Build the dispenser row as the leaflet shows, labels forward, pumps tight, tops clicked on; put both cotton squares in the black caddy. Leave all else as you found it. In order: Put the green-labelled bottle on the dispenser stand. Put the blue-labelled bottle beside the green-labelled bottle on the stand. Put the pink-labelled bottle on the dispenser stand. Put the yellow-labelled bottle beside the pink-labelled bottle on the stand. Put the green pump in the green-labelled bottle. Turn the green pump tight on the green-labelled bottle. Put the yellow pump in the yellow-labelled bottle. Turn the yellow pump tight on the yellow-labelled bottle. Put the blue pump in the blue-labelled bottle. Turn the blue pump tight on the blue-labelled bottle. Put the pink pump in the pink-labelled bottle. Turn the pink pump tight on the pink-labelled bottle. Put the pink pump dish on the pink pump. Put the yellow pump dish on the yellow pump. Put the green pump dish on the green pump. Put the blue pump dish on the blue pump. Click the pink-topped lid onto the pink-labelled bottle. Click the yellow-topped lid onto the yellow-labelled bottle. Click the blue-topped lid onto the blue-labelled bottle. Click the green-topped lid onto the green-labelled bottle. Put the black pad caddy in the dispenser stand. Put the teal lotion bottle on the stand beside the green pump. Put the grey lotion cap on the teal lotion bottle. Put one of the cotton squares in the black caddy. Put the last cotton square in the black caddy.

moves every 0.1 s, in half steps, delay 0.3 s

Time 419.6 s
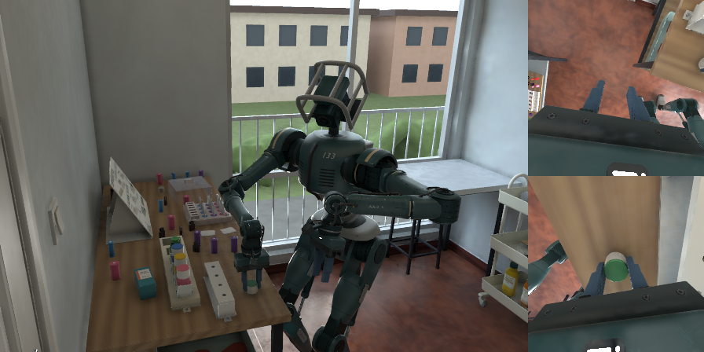C519 R491710570500600500406500467037e470650642 L541670520484597479462513592041e626617530

R442412540500518500500
R439416542502518499500
R433424544502518499500
R424436549503520501500
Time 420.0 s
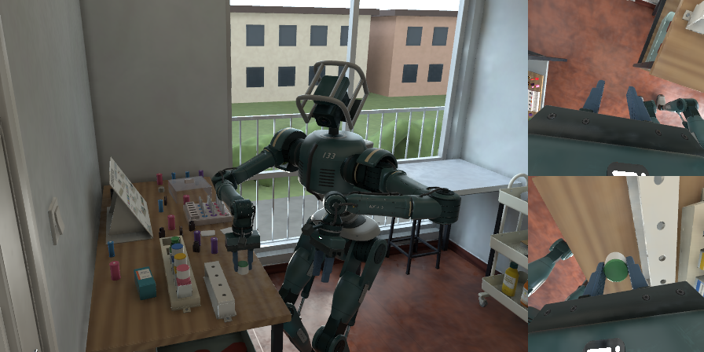C519 R482693576500600499403500476037e463644647 L541670520484597479462513592041e626617530

R414460555503520501500
R406482561500520500500
R403494563500520500500
R404500562500518500500
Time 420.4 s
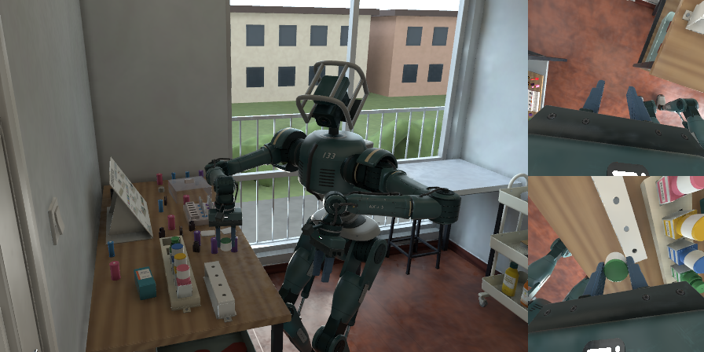C519 R467677586500600500400500490037e455636658 L541670520484597479462513592041e626617530

R404500562501518502500
R401500564501520502500
R401500564500520500500
R408500560500518500500
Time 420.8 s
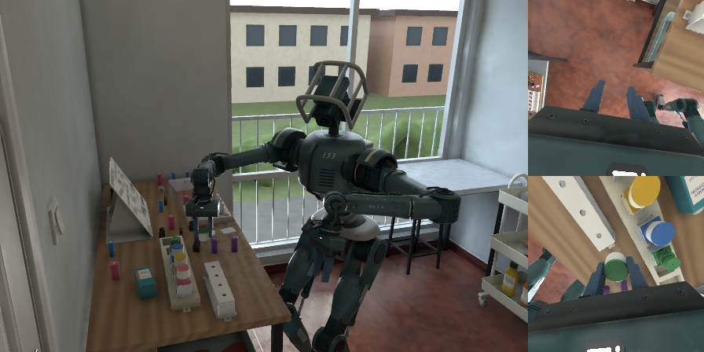C519 R445676600500600500400501505037e450634672 L541670520484597479462513592041e626617530

R431502545501512502500
R455502529501508502500
R477502515
R493504504500502500500
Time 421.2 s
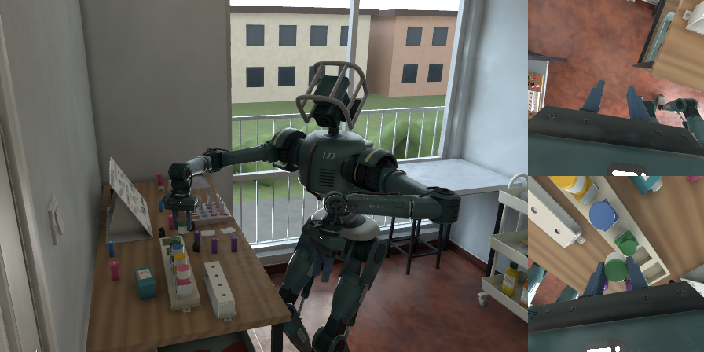C519 R425676613501600500402501519037e448632683 L541670520484596479462513592041e626617530

R500504500
hold
hold
hold
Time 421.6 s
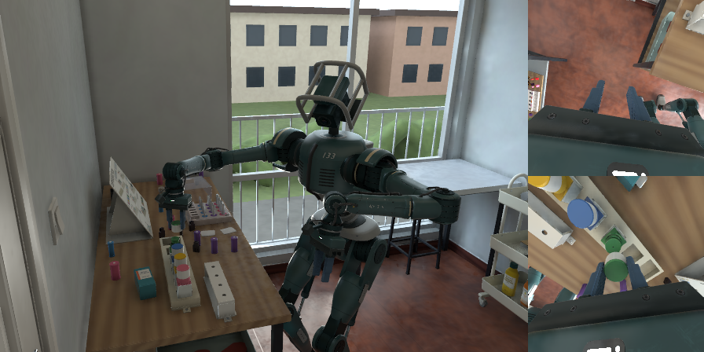C519 R421677616500600500402500522037e448632685 L541670520484597479462513592041e626617530

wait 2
R498502494
R499504487
R497506481
R495510477
R496512479
R497514485
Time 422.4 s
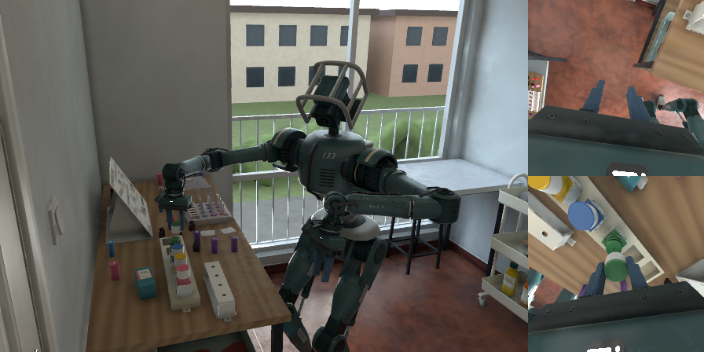C519 R421677614500600500402500522037e448632684 L541670520484597479462513592041e626617530

R498518494
R500520500
R500524500
R500526500
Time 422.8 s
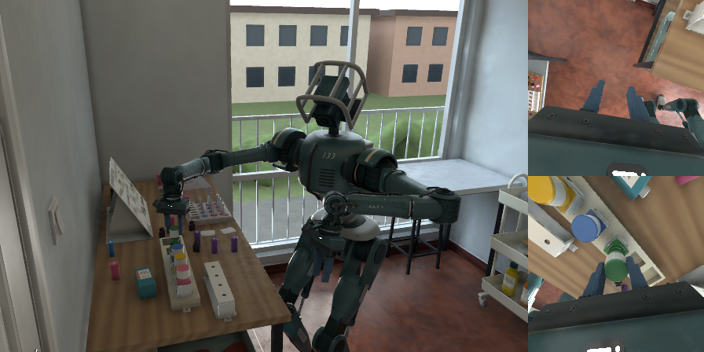C519 R420680610500600500402500522037e448633679 L541670520484597479462513592041e626617530

R501528502
R501534502501502497500
R501536502501516497500
R498528501499528498500
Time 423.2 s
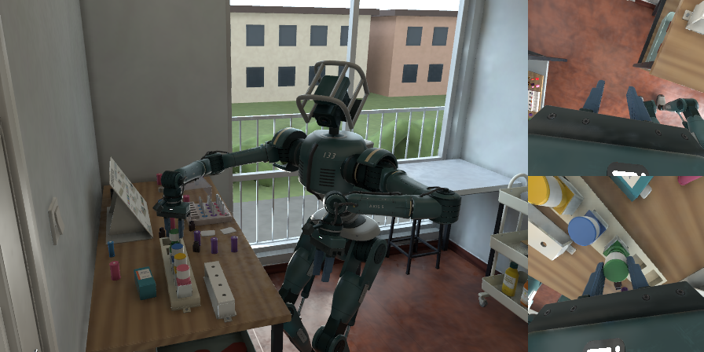C519 R420682610499600500402499522038e448634679 L542669520484596479462513592041e626617530

R498504501500534500500
R500504500500536500500
R500502500500536500500
R500502500500532500500
